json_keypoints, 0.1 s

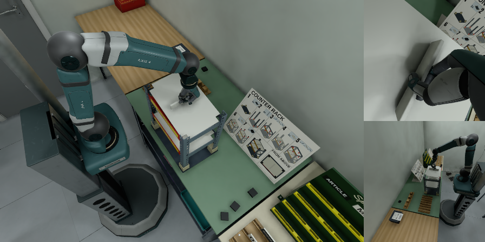R 423 -42 1186, -55 8 -83, 82 -12 -56, 0, tips 43 56 110, 19 36 109, 5 40 64. Base. Camera 164 -531 1908, 25 48 -84, 88 -47 0
{"arm": {"points": [488.7, -51.3, 1286.1, 414.5, -40.4, 1191.8, 430.9, -42.9, 1180.7], "thumb": [42.9, 56.1, 110.4], "index": [19.0, 36.4, 108.9], "middle": [5.5, 40.4, 64.0]}, "base": [0.0, 0.0, 0.000]}

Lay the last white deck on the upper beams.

{"arm": {"points": [488.2, -52.5, 1278.9, 412.9, -41.2, 1185.6, 429.3, -43.5, 1174.3], "thumb": [21.4, 58.6, 112.5], "index": [19.1, 37.1, 108.8], "middle": [5.5, 40.6, 64.2]}}
